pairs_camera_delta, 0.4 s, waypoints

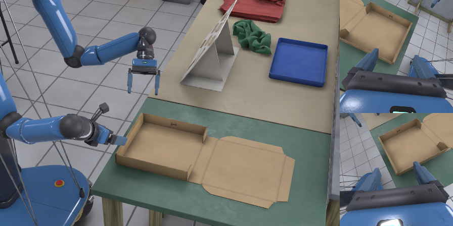R -196 76 1652, 44 15 88, 80 38 -46, 90. L -105 -87 1886, -6 98 -20, -100 -6 -2, 94. Base. Camera 1999, 3 -80 -60

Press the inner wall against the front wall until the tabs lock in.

R: position x=+0 y=+1 z=-1 rotation rx=+0.1 ry=-0.1 rz=+0.1 grip=+4 | L: position x=+7 y=-19 z=+9 rotation rx=-1.2 ry=-2.2 rz=-4.1 | base forward=+0 left=+0 turn_left=+0.0
